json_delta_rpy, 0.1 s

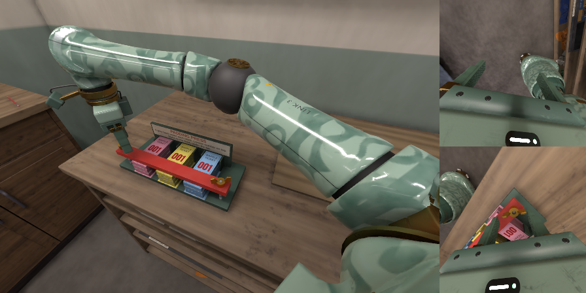R 630 -53 99, 0 -1 -100, 100 -9 1, 60. L 320 404 58, 0 0 -100, 0 -100 0, 110. Base. Head -37 41. Camera 199 -50 386, 60 -45 -66, -60 -80 0

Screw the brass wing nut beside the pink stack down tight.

{"right": {"position": {"x": -9.1, "y": -3.1, "z": 1.3}}}
